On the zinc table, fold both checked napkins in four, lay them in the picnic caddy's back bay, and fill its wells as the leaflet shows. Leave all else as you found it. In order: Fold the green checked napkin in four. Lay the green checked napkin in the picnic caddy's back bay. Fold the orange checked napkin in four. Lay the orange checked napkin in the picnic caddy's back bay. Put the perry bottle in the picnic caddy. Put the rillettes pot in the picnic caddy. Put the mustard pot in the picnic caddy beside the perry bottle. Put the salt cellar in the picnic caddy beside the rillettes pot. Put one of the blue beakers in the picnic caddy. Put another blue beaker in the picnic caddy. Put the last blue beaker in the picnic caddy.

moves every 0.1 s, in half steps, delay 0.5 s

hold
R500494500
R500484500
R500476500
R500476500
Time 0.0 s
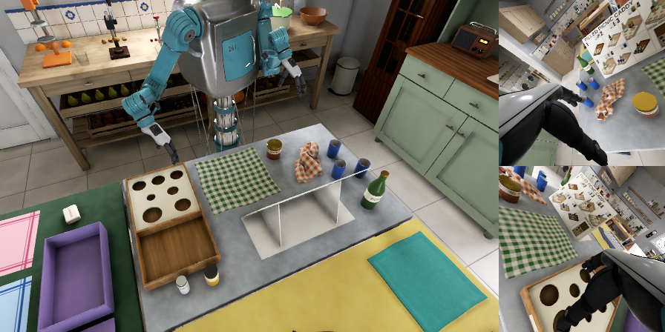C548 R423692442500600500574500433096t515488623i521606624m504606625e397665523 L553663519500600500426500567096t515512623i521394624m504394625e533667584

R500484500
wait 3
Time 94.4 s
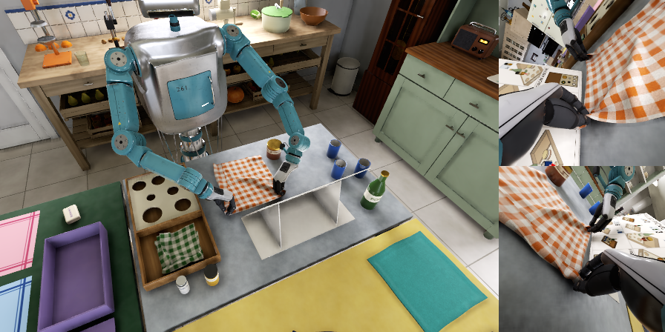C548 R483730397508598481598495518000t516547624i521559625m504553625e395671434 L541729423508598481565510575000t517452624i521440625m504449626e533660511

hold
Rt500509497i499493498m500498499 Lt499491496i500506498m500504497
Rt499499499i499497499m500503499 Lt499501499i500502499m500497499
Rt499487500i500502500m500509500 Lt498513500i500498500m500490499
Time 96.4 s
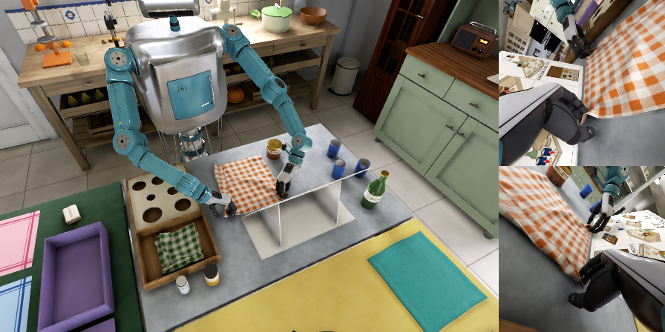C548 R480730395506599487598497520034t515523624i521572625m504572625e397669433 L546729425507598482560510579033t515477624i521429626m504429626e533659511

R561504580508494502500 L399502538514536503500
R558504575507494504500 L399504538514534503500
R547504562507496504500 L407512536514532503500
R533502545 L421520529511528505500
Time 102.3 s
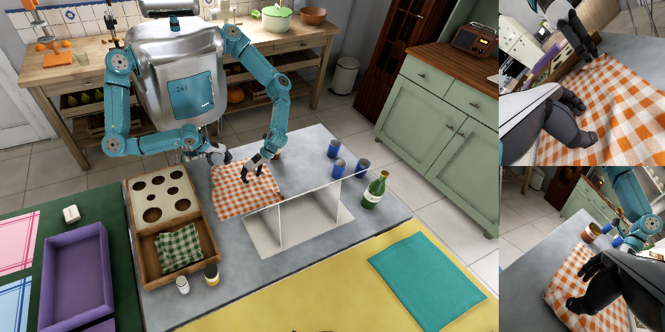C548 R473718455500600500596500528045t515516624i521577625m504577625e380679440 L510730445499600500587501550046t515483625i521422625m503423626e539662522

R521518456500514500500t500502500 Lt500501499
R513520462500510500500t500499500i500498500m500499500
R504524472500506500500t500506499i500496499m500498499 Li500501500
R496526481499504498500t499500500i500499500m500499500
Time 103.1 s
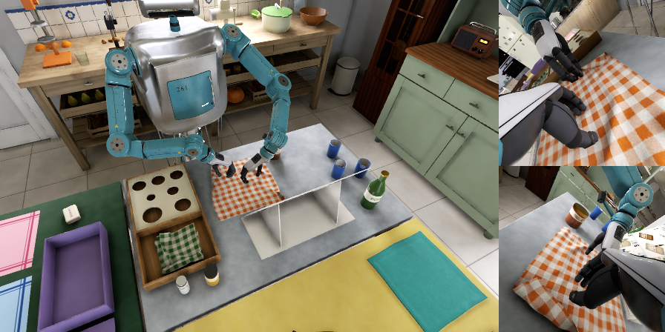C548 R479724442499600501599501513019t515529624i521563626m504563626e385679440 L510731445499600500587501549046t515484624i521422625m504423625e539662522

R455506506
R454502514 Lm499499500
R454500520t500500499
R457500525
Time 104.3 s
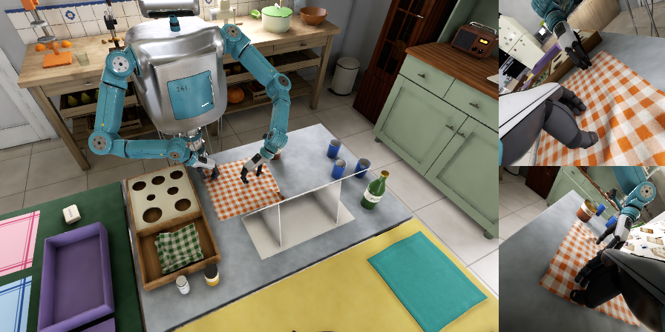C548 R459730446501600500599499511016t515531624i521562625m504563626e362679445 L510731445499600500587501550046t515483625i521423625m503422625e539662522

R539458526501490502500 Lt500501500
R578464525500484500500
R595474524500480500500 Li500499500
R587484522500482500500
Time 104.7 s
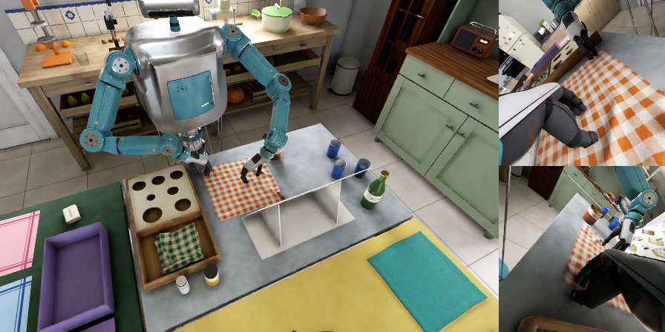C548 R452730452501600500599499511016t515531624i521562625m504563626e356678447 L510731445500600500587500550046t515483625i521423625m504422625e539662522

R570488516500486500500
R545492510500492500500
hold
hold
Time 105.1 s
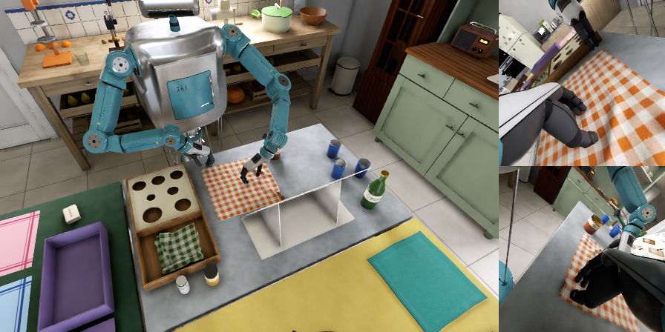C548 R458722457500600500599500517016t515531624i521562625m504563626e363679445 L510731445500600500587500550046t515483625i521423625m504422625e539662522

Lt499501499
hold
R503500497t500496500i500504500m500503499 L502500500t500497500i500503500m500502500
R515502481t500491500i500509500m500509499 L502482499t500491500i500508500m500508500
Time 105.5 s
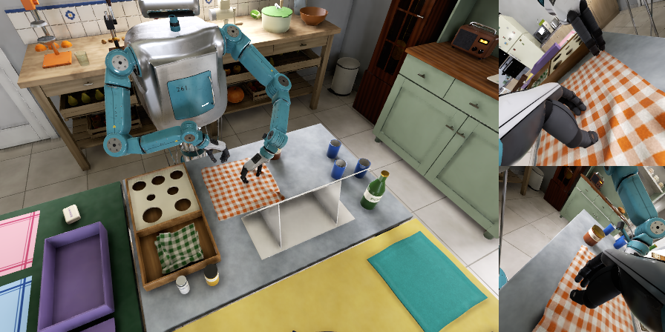C548 R473719461500600500596500527016t515531624i521562625m504563626e380681443 L510731445500600500587500550046t515483625i521422625m504422625e539662522

R529506464500498500500t500486501i500514501m500514500 L506464491500496500500t500489500i500512500m500512500e515478499
R544508443t500487500i500513500m500512500 L525464463498484500500t500489500i500512500m500512500
R554510426500498500500t500492500i500508500 L546480437498472500500t500499500i500501500m499500500
R560510420500498500500m500503500 L556494421496468499500t501494499i500504499m500501499
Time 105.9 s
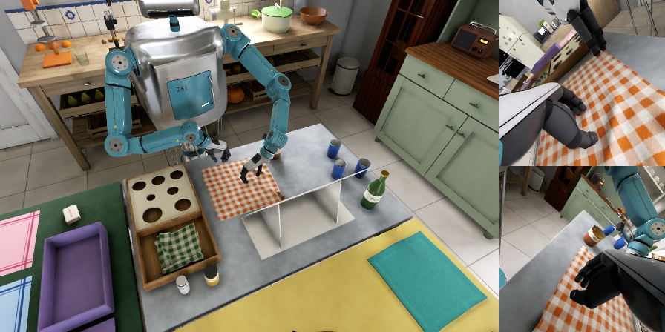C548 R473719461500600500596500527016t515531624i521562625m504563626e380682443 L510731445499600500587501550047t515484624i521423625m504422625e539662522

R562510418 L558500417496466499500t500499500i500503500m500503500
R563510416500498498500 L558504419497466497500t500497500m500504500
R562512418 L554506426497468497500t500498501m500504501
R557520425498498500500 L540520452499480498500t500496499i500503499m500500499
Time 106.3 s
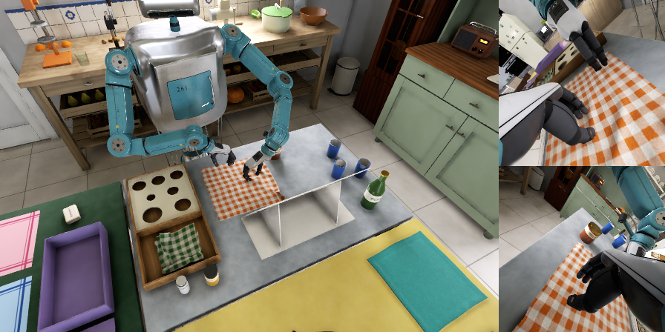C548 R478720454500600500596500528041t515519625i521575626m504576625e385680441 L512725442500600499584501554025t515474624i521434625m504433625e541659521

R548530435498498500500 L523530481499492498500t500500501i499500500m500501500
R530540462 L509524496t499500500i500499500
R512542484 L504510499498498500500t500501501
R501528496
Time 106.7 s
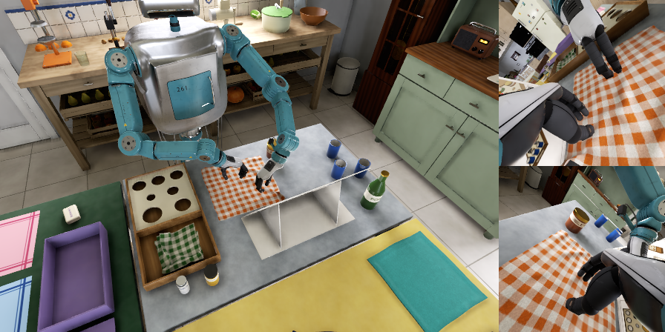C548 R491722436500600501595500530048t515516624i521578625m504578625e399674438 L524725426500600498569502572019t515471624i521437625m504436625e533657509

hold
hold
hold
hold
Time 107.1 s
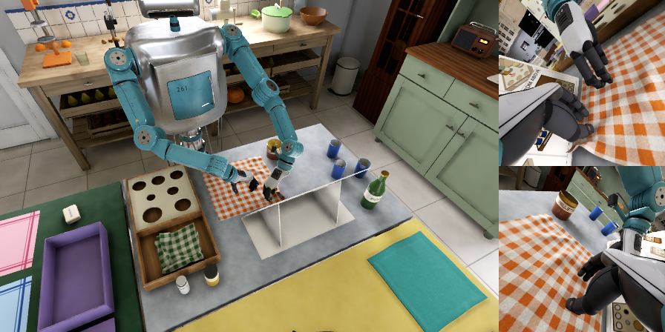C548 R501728423500600501595500531048t515515624i521578625m504578625e415668439 L530729419501600497562502578017t515469624i521438625m504437625e523656499

L511504505500498500500
L527506508500494500500
L538504513498488500500
L540500515496484499500
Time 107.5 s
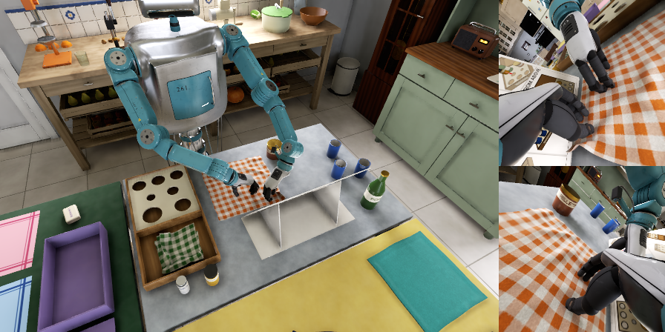C548 R502731423500600500595500531048t515515624i521578625m504578625e416669440 L530729419501600496562502579017t515469625i521437625m504437625e523656499

L543502518496480499500
L543500516496480499500
L543500516496480499500e535502537
L543496518496480499500
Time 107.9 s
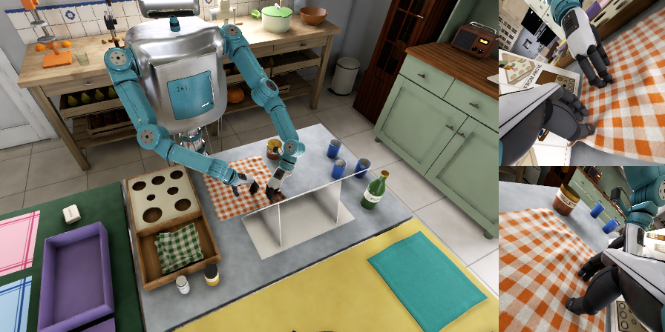C548 R502731423500600500595500531048t515515624i521578625m504578625e416669440 L535730421501600496558503581017t515469625i521437625m504437625e525656501

L531476517496486501500
L511458515
L473456502500510500500
L437464487500526498500
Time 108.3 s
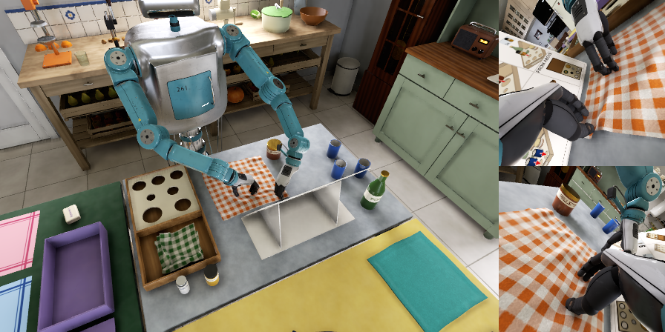C548 R502731423500600500595500531048t515515624i521578625m504579625e416669440 L544730424503600493546504589016t516469625i521437625m504437625e533658510

L422474475501536496500
L423482476503536497500
Rt500499501 L437486479502530499500
L456490486500522500500
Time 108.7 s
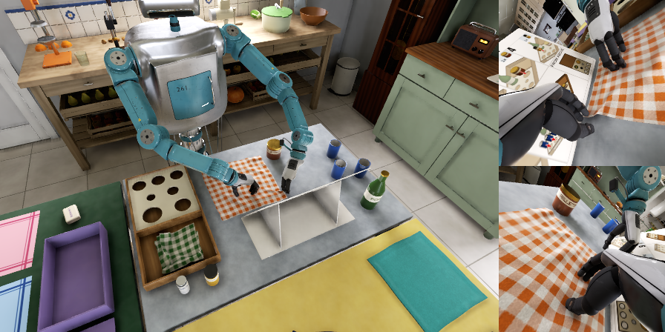C548 R502731423500600500595500531048t515515624i521578625m504579625e416669440 L547724427503600492541506591017t516469625i521437625m504437625e540657517

L477496493500512500500
Rt499499500
hold
L500500500
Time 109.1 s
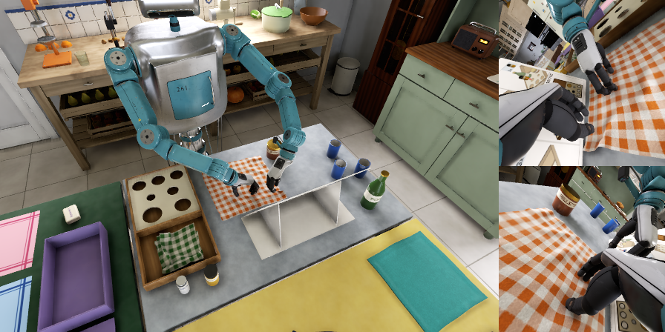C548 R502731423500600500595500531048t515515624i521578625m504579625e416669440 L532719423504600492561504579017t516469625i521437625m504437625e538655513

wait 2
R497482503 L481500495500502500500t500505499i500495500m500495500e501494496
R493462511 L459498492499506498500t500511499i500489500m500489500
R481458537500502500500 L436498493497518495500t500515500i500485500m500486500
R466468568 L421502494497528495500m500489500
R457482588500502500500t501500500e429530498 L413506496495534495500
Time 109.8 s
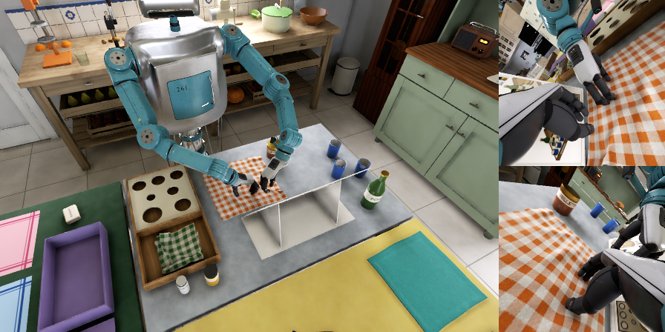C548 R502731423500600500595500531048t515515625i521578625m504579625e416669440 L527718422503600492567504574017t516469625i521437625m504437625e535655510

R453490594502504500500 L415506494495534495500
R453494596 L431506496497528495500
R455492596502502500500 L449504498497520497500
R455492596500502500500 L473502500499512498500
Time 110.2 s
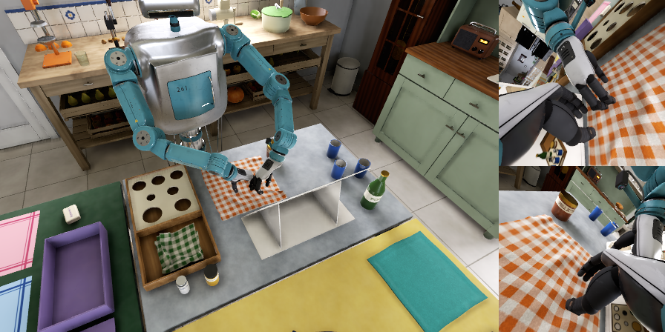C548 R499724428500600500595500530049t515515625i521578625m504579625e407672438 L518718420505599490574503568040t515481624i521425625m504426625e533655508

R455494596500504500500 L490500500
R456494592 L500500500500500500500
R459494587502502500500
R467494570
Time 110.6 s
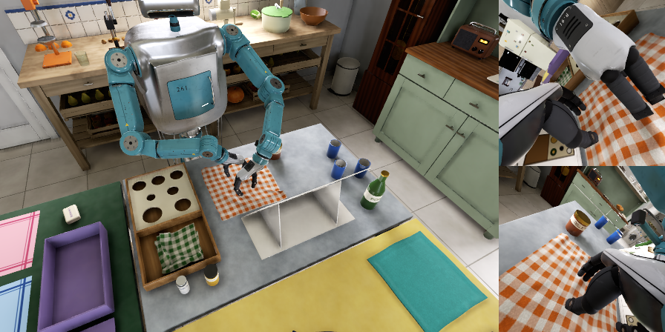C548 R489721448500600500596500528049t515515625i521578625m504579625e395678440 L502719419506599486587502550048t515485625i521422625m504422625e528656504

R476496550501502502500
R486498525 L500500500
R496500509500500500500
hold
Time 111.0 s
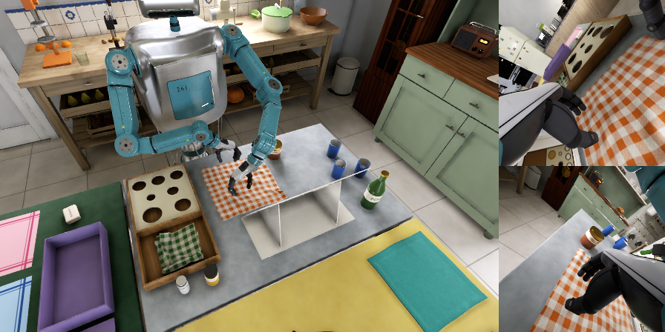C548 R480720468501600500597500526049t515515625i521578625m504579625e387684446 L499719419506599485588502547048t515485625i521422625m504422625e528656503

hold
hold
B505502500
B517505499
